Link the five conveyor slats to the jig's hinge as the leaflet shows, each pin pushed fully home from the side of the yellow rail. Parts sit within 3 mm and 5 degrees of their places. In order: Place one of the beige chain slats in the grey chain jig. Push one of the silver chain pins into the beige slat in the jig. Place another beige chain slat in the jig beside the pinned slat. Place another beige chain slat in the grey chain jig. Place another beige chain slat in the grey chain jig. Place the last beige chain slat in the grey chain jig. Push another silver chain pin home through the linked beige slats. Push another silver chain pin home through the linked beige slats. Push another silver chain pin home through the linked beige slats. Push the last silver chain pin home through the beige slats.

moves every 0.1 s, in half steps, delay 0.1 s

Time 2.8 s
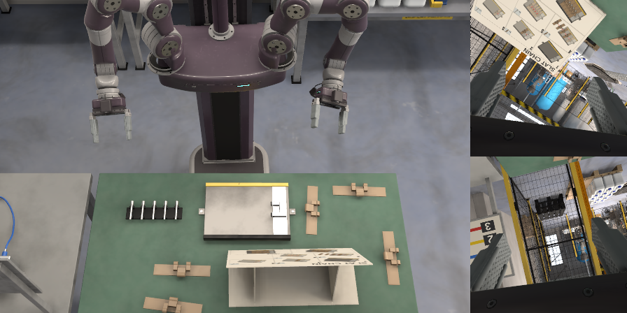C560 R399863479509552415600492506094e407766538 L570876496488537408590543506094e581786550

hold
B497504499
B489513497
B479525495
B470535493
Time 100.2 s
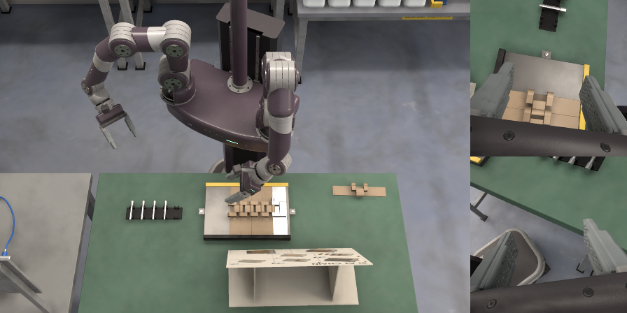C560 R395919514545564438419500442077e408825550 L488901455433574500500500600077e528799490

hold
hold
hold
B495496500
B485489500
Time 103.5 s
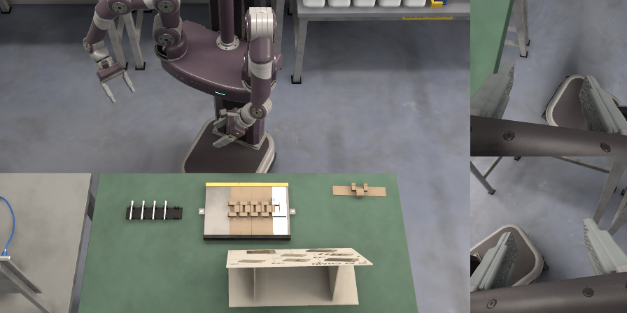C560 R383939577545564438419500442077e395844614 L476921519433574500501500600077e516818553

hold
L503500500
R503500500
hold
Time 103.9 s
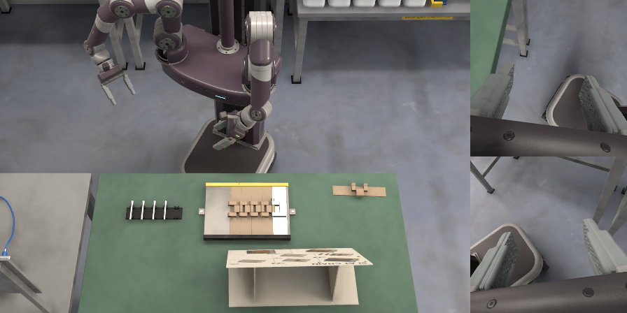C560 R383940577545564438419500442077e396846614 L476922519433574500501500600077e516820554

hold
Re500502500 L512498497500496497500e504494495
L529498491501490496500
L552498483500482493500
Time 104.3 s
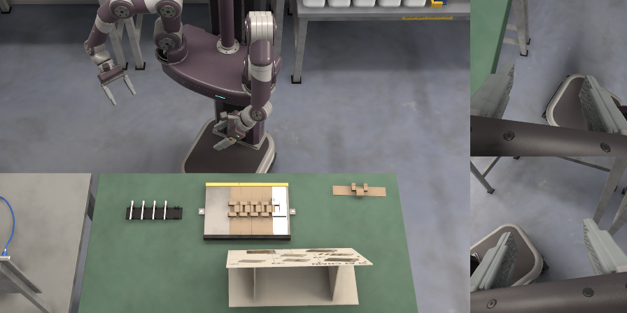C560 R383940577545564438419500442077e396846614 L478922519434575499498500600077e517819553

L573498474500476490500
L588496468501470488500
L596496467503466485500
L598498468505466484500
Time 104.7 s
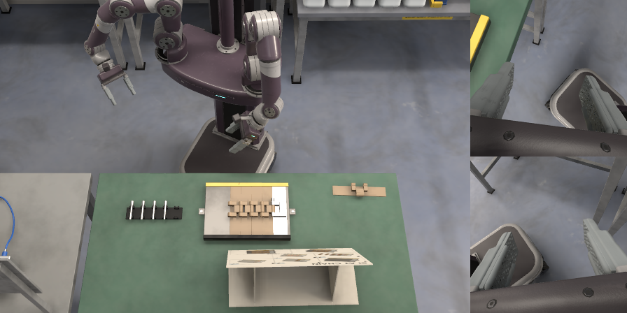C560 R383940577545564438419500442077e396846614 L494921513440579487479500598077e521817556

L598498468503468485500
L601498467505466486500
L601498467508466486500
L601498467508466486500
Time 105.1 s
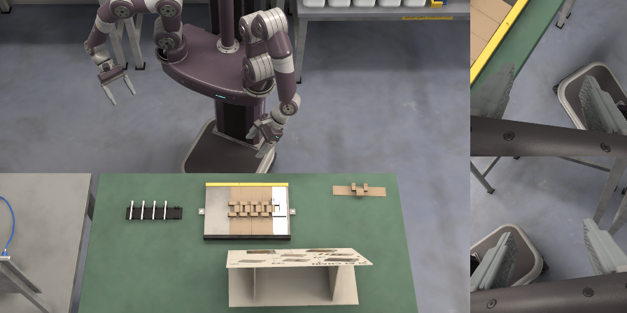C560 R383940577545564438419500442077e396846614 L515921506452585477456499590077e526815555

L604498467505464489500
L605498465503464492500
L605500465502464494500
L605504465500464497500
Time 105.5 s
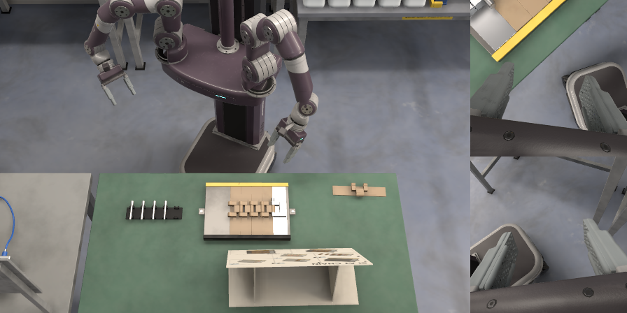C560 R383940577545564438419500442077e396846614 L537920499464588469434499575077e533816551

L605504465497464500500
L602506466495464504500
L602506466492464504500
L599506466488464503500
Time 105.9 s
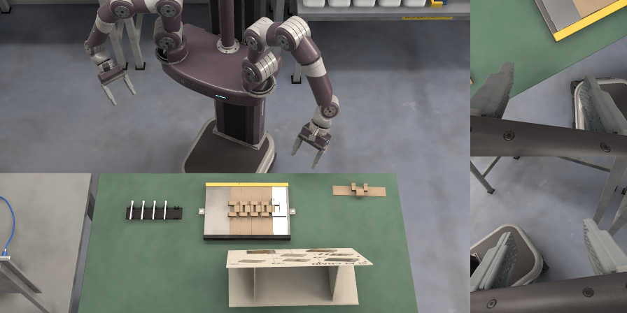C560 R383940577545564438419500442077e396846614 L559921492471587459417499556077e544821547

L599506466488464503500
L598508468488466503500
L599508466486466502500
L599506466484464501500
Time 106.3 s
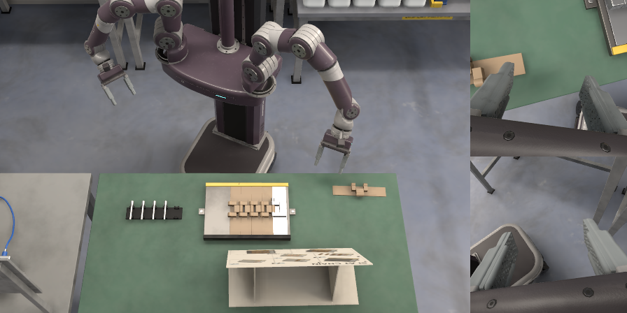C560 R383940577545564438419500442077e396846614 L581923485480582446406499534077e555828545

L599506466484464501500
L591512470487468501500
L581518475488472499500
L548524486491482498500
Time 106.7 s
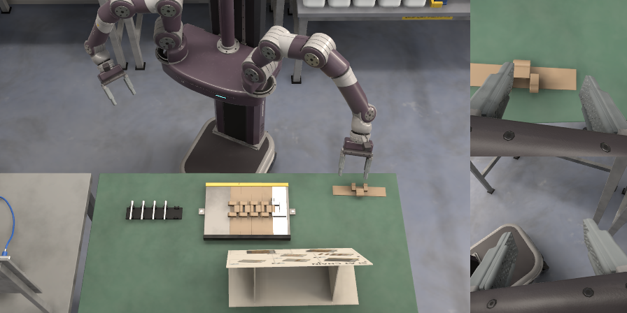C560 R383940577545564438419500442077e396846614 L603926478494575435400499508077e564836543

L516524495
L503514500
hold
hold
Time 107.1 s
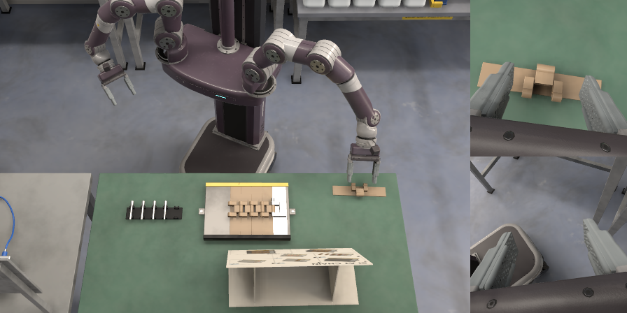C560 R383940577544564438419500442077e396846614 L605930477497574433400500505077e565839542

hold
hold
L497498500
hold
L497498500
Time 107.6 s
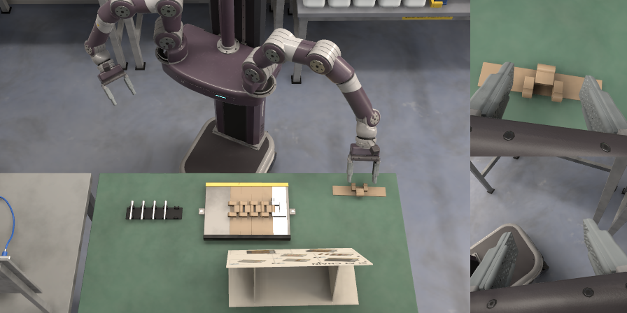C560 R383940577544564438419500442077e396846614 L605930477497574433400500505077e565839542

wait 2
L500506500
L501516498
L501528496500498500500
L501536496
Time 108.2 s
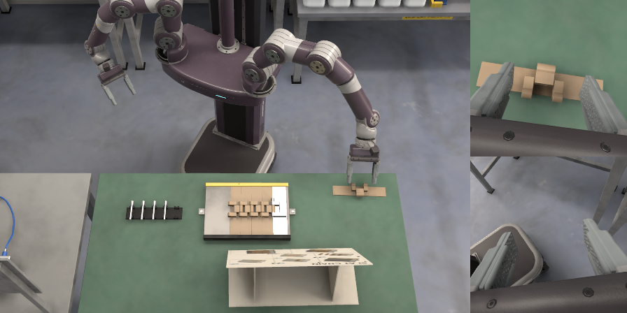C560 R383940577544564438419500442077e396846614 L605933477497574433400500505077e566841541

L501536498
L500530500
L500522500
L497518500
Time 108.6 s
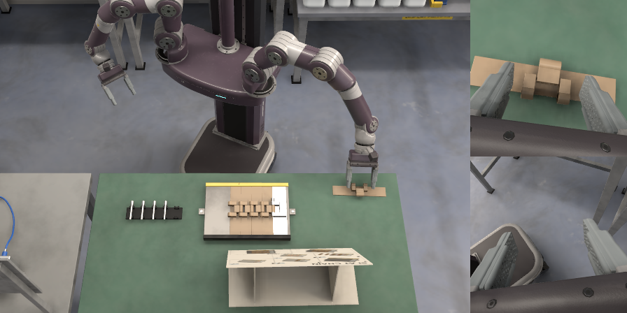C560 R383940577544564438419500442077e396846614 L605940476497574433400500504077e569846540

hold
hold
hold
L499498502500500500468
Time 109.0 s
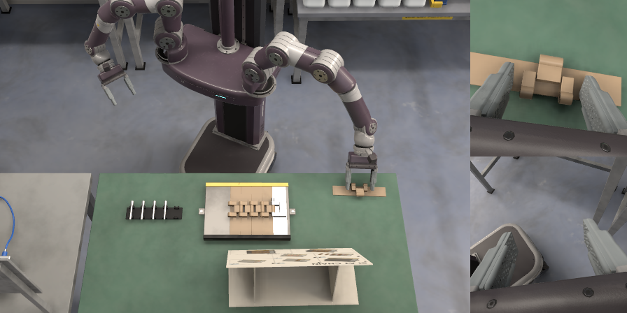C560 R383940577544564438419500442077e396846614 L605942476497574433400500504077e569847540

hold
hold
hold
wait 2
L500486500
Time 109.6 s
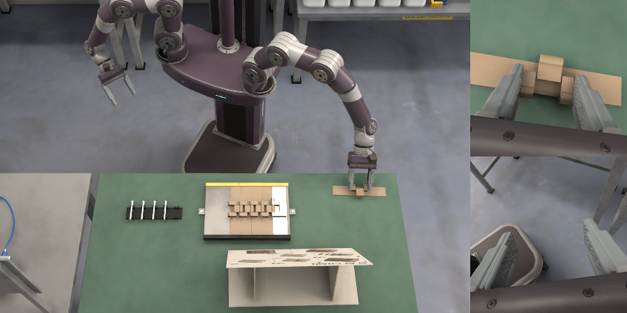C560 R383940577544564438419500442077e396846614 L605942476497574433400500504057e569847540

L500468500
L493444500502498501500
L480430497504494501500
L452438492507482500500
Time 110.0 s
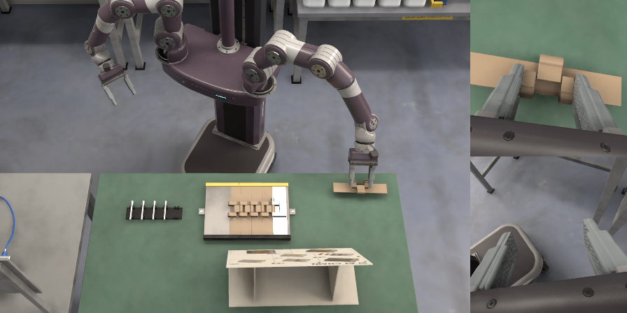C560 R384940577544564438419500442077e396846614 L603930475500575434400500500057e564839541

L423458486510472500500
R497500500 L410478484512468501500
L405490485515468503500
L403494486515466503500
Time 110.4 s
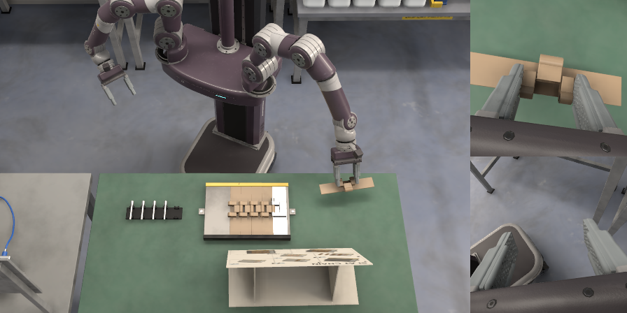C560 R383940577544564438419500442077e396846614 L586926473513580442402500479057e547828540

L403494486515466503500
L403494486514466505500
L405494485512466507500
L403496483510466507500
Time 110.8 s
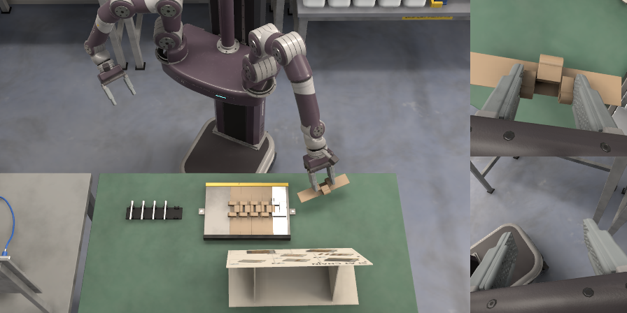C560 R383940577544564438419500442077e396846614 L565924469524586455411500454057e534820534

L401500482508464506500
L399500483506464505500
L396500486503464502500
L397500484500464500500
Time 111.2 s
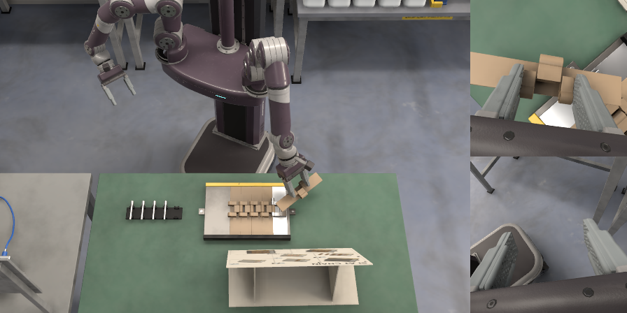C560 R383940577544564438419500442077e396846614 L543924466532589467428501431057e520818527

L399500483497464498500
L400502481495464496500
L404502482493466492500
L407502481493466490500
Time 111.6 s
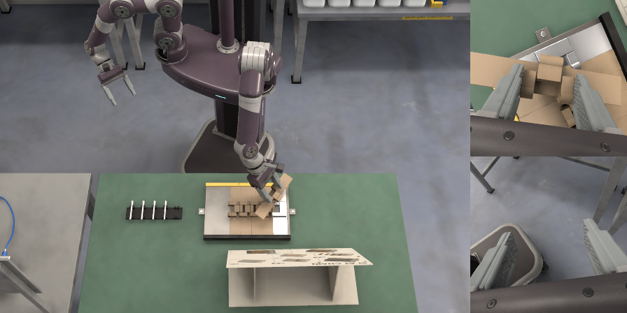C560 R383940577544564438419500442077e396846614 L521925462544586475449501414057e505823522

L407502481493466490500
L407502484494466488500
L409502485495466486500
L409504485495466486500
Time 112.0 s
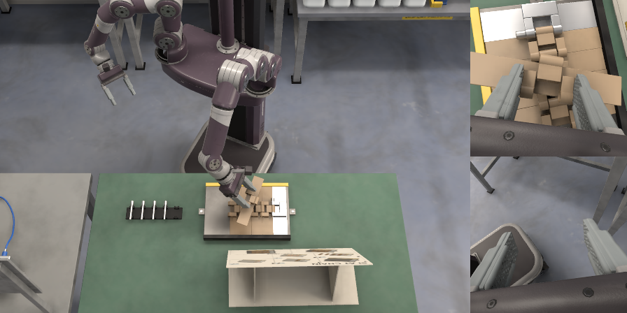C560 R383940577544564438419500442077e396846614 L501925459557581485473501404057e490834515

L410506484497466488500
L416510486497470488500
L427518488498474489500
L458526494499484494500
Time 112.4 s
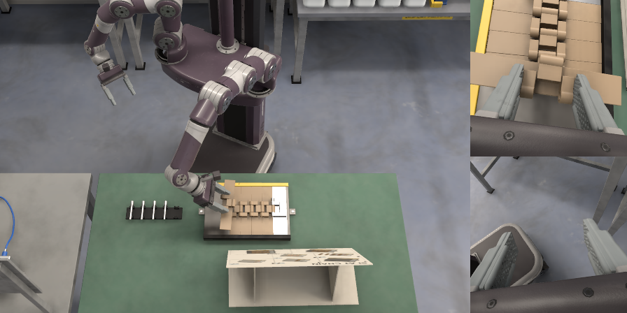C560 R383940577544564438419500442077e396846614 L480929456567574500498501400057e476854509

L490528497498494499500
L504516498
hold
hold
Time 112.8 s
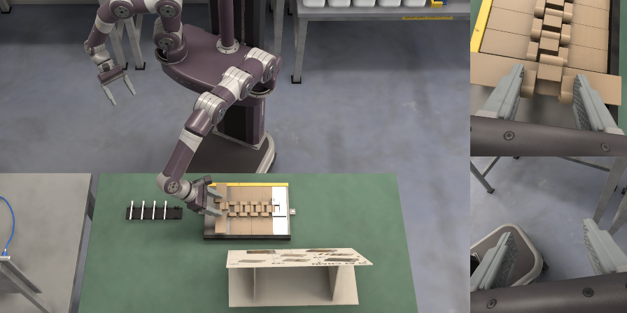C560 R383940577545564438419500442077e396846614 L480932456567574500500500400057e474860508

hold
hold
L503498502
L506498502
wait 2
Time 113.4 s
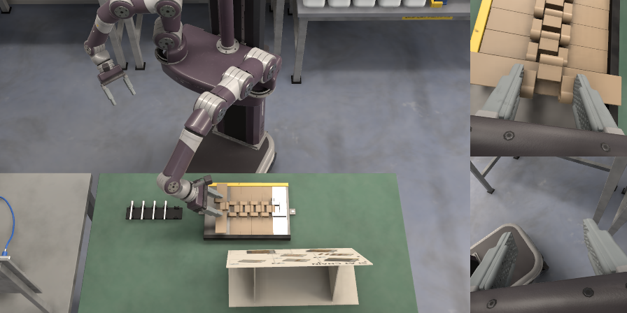C560 R383940577545564438419500442077e396846614 L480932456567574500499500400057e475859508

hold
L502500501
L500504503
L499508504
L496510505
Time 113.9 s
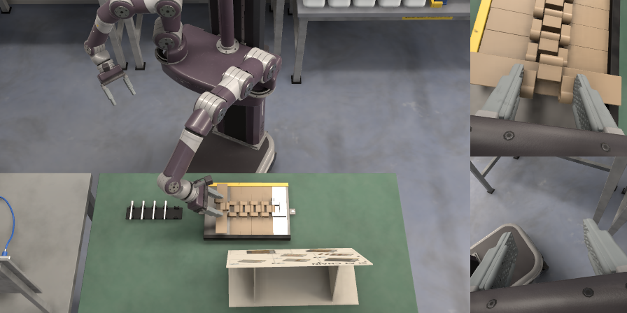C560 R383940577545564438419500442077e396846614 L480932456567574500499500400057e474860508

L496508505
L498508506
L499508504
L499508504
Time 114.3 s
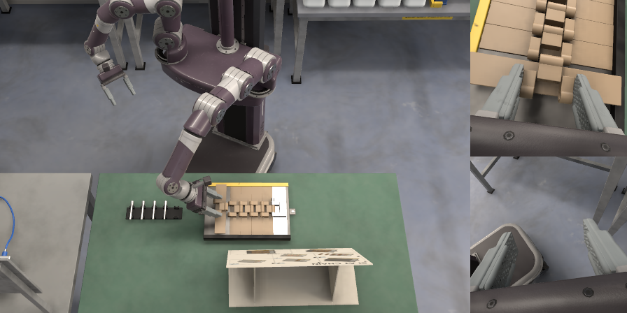C560 R383940577545564438419500442077e396846614 L479935457567574500499500400057e474861508

L498508503
L499510502
L502508501
L503504500
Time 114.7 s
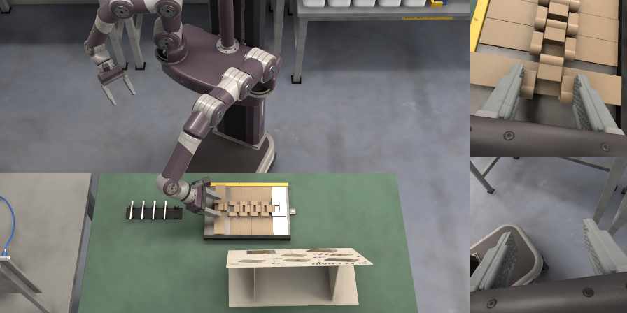C560 R383940577545564438419500442077e396846614 L478937457567574500499500400057e473863508

L502500497
hold
L502500497
hold
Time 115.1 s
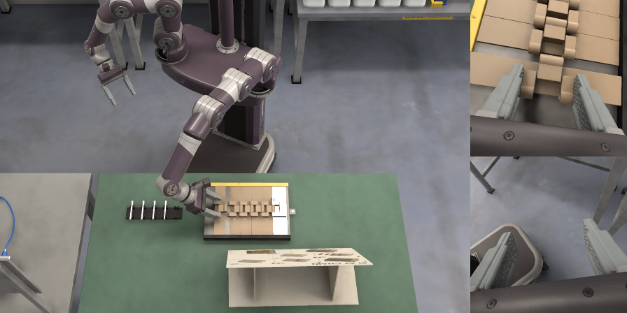C560 R383940577545564438419500442077e396846614 L478938457567574500499500400057e473864508

L502498501
hold
hold
hold
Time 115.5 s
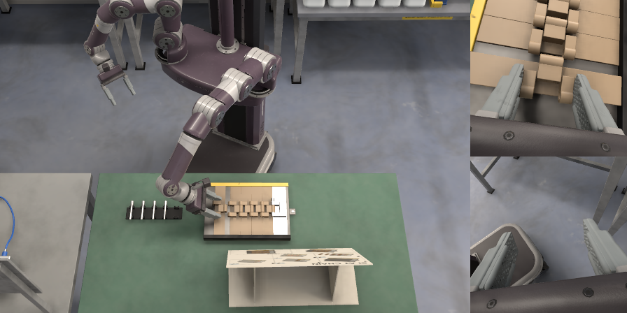C560 R383940577545564438419500442077e396846614 L478938457567574500499500400057e473864508

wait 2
L503500500
L503504500
L503508500
L504508501
L506502502
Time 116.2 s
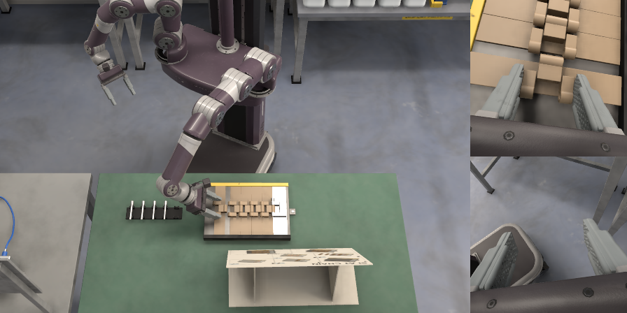C560 R383940577545564438419500442077e396846614 L478939457567574500499500400057e473864507

L509498502
L512498501
L514498501
L514498501
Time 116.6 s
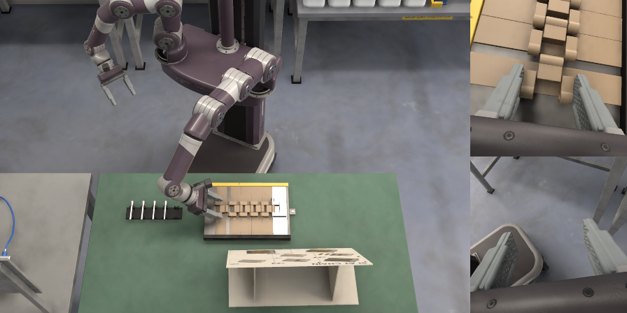C560 R383940577545564438419500442077e396846614 L480939457567574500499500400057e474863507

L513498502
L513498502
L512500501
hold
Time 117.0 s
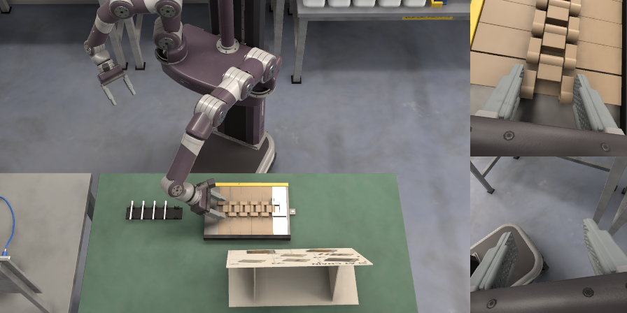C560 R383940577545564438419500442077e396846614 L483939457567574500499500400057e475861507

hold
L504498501500500500520
hold
hold
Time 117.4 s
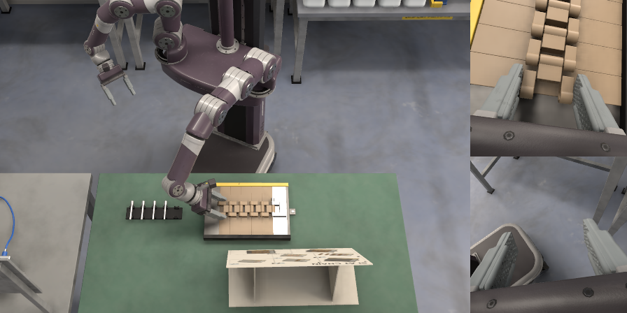C560 R383940577545564438419500442077e396846614 L483939456567574500499500400077e475861507

hold
hold
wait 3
R502486501 L502486501
R503470500 L503470502
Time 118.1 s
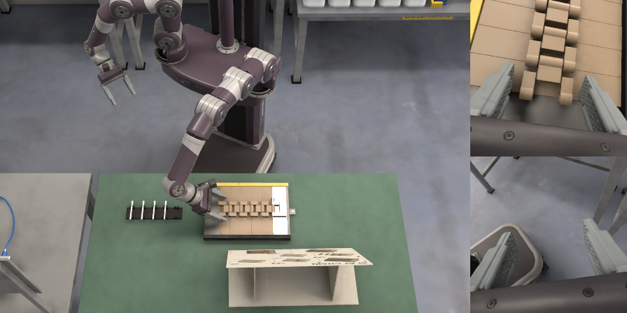C560 R383940577545564438419500442077e397845614 L483938456567574500499500400077e475861507

R506450492500502500500 L515448503
R513436479500504500460 L535434506
R524446451500508500460 L566442509
R535466422500510500462 L591458512
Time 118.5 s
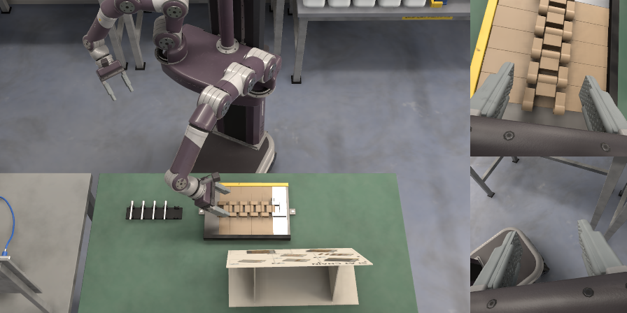C560 R386928569541565436416500446037e404837612 L493926458567574499499500400077e481849510

R541482406500514500500e481436459 L605466513e531462505
R540488405500516500500e480444453 L607470514e559446511
R540490405500516500500 L605470515e559444511
R541488406499516502500e513476452 L607470517e531470505
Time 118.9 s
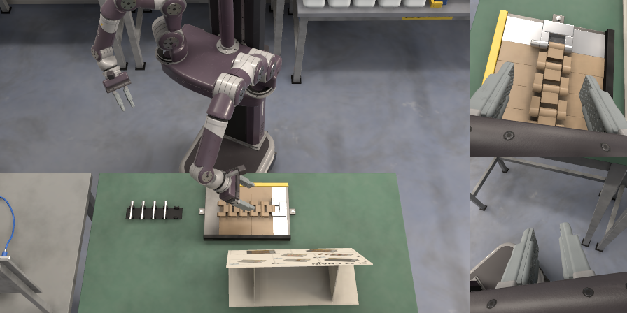C560 R393926551535566434411500454027e405827603 L512920460567574499499500400077e493836512

R543492408499516502500 L610474516
R540492405500516500500 L608474515
R540490405498516499500 L605474515
R540492405498516499500 L605476515
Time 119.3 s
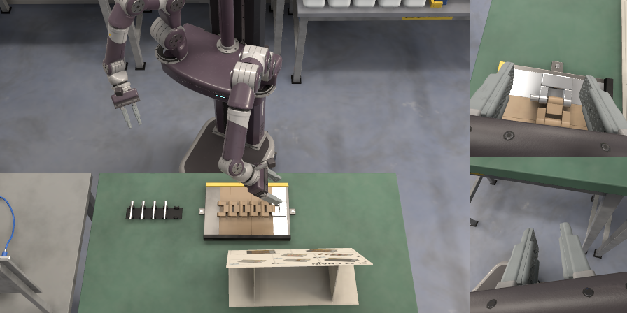C560 R403924530527567431407501464027e410824594 L536915463567575499499500400077e506829516

R539494407499516502500 L608480515
R539496407499516502500 L608482515501500498500
R540498405500516500500 L608482515
R540500405500516500500 L607482514
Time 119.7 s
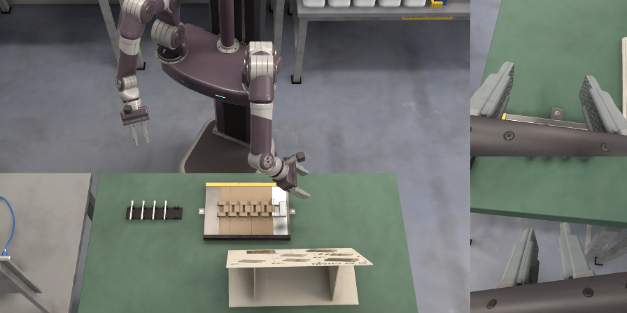C560 R411924509519568429403500475027e417827585 L559912466567575500499500400077e518825520

R539502407500516500500 L605484515
R539504407500516500500 L607484517
R540504405500516500500 L603484516
R539504407500516500500 L591486512
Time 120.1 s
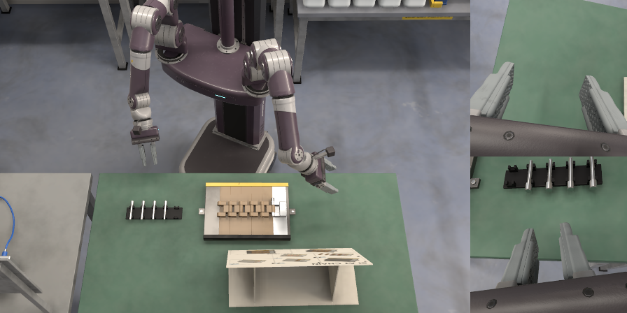C560 R420925488510569428401500486027e423833574 L582909469567575500499500400077e529824522

R539504407500516500500 L566490509
R537504406500516500500 L540492507
R533510415500514500500 L516494505
R529516430500512500500 L505496504
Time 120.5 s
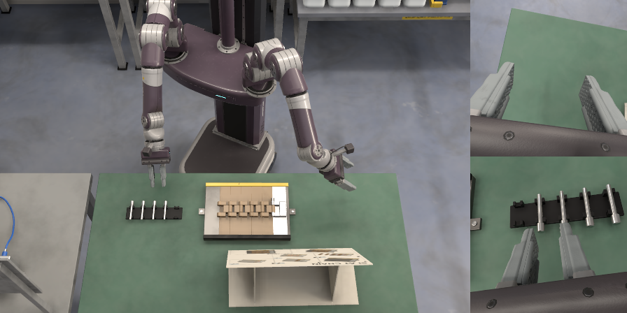C560 R428928468502570429400500497027e429842563 L592908470567574500499500400077e534824523

R517520460
R505522486 L500496503
R498514499497502500500
hold
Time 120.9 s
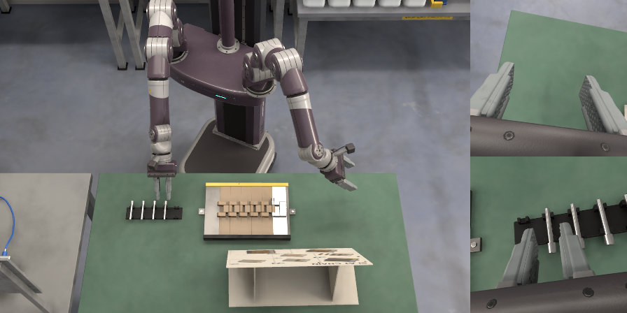C560 R430932462499570428400500501027e431850560 L592907470567574500499500400077e534824523

hold
hold
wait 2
R498498503 L496498505
R495498504 L495496506
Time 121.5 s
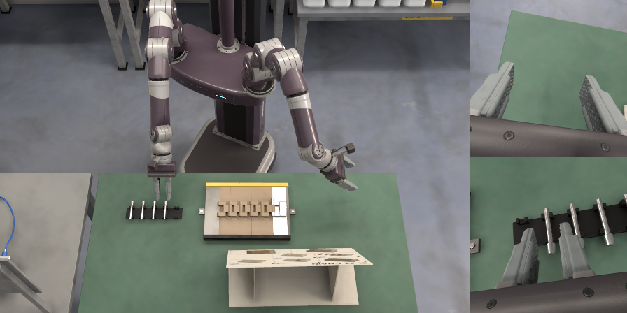C560 R430932462499569428400500501027e431850560 L592908470567574500499500400077e534824523

L496496505
hold
R499500504
hold
